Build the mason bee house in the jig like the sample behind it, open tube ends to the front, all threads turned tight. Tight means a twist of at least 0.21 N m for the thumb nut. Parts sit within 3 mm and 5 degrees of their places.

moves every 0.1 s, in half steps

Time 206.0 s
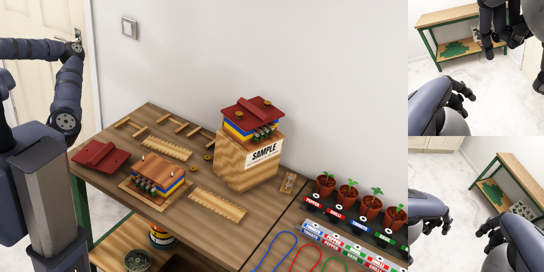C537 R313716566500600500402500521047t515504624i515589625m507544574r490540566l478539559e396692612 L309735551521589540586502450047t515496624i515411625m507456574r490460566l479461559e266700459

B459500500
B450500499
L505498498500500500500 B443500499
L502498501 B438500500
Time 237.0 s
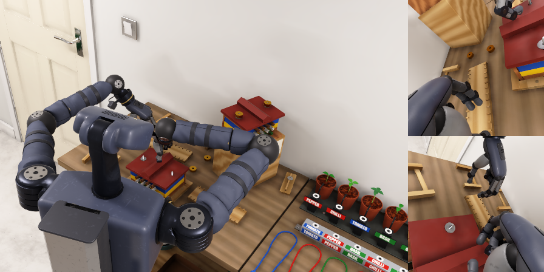C537 R482755549499600498483502599013t518527607i517567608m507543572r490541561l478540555e564703501 L459765597500600500401500512040t515480624i524426625m506425625r490460566l478461559e381726548

R600478449
R600484449498502499500r500500504e578504405
R601488452e573508395
R601492452e567518388
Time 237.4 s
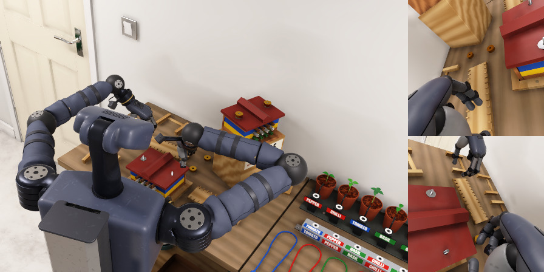C537 R504751538499600498484502599012t518528606i517567608m507543574r490540566l479539559e582704480 L459765597500600500401500512040t515480624i524426625m506425625r490460566l478461559e381726548

R601494452500502500500e559524381
R603496453
R605498453
R604500455
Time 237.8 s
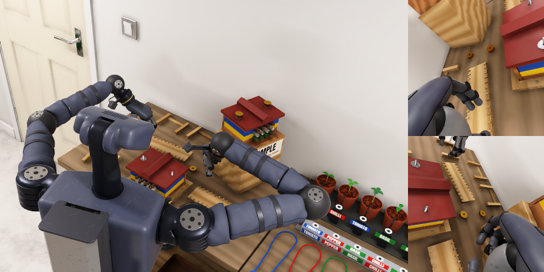C537 R526750528499600498485502599012t518528606i517567608m507543574r490540566l479539559e593711454 L459765597500600500401500512040t515480624i524426625m506425625r490460566l478461559e381726548

R605502458499502497500
R606504460
R606504462
R607506465500500500500
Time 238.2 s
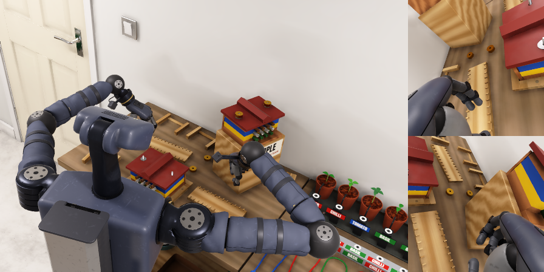C537 R549751519500600498486502599012t518528606i517567608m507543574r490540566l479539559e594718429 L459765597500600500401500512040t515480624i524426625m506425625r490460566l478461559e381726548

R608508467
R608512472
R611514477
R610516485
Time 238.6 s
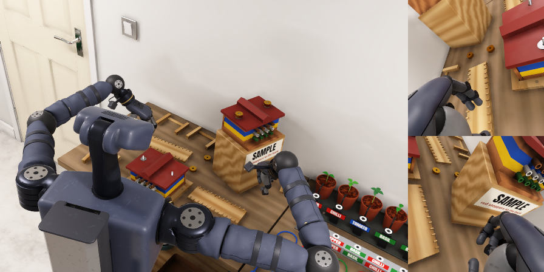C537 R572753513499600498486502599012t518528606i517567608m507543574r490540566l479539559e591722414 L459765597500600500401500512040t515480624i524426625m506425625r490460566l478461559e381726548

R610518496e493508489
R607524512
R602530531501498498500
R589536552501496498500
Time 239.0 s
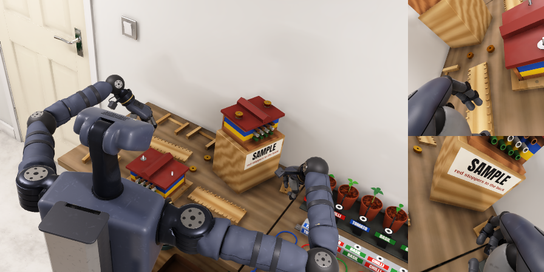C537 R595758516499600498485502599012t518528606i517567608m507543574r490540566l479539559e591722416 L459765597500600500401500512040t515480624i524426625m506425625r490460566l478461559e381726548

R574538572501496498500
R555540587501496498500e517484592
R537540597501494498500e512482600 Le499496502
R520542603503494499500
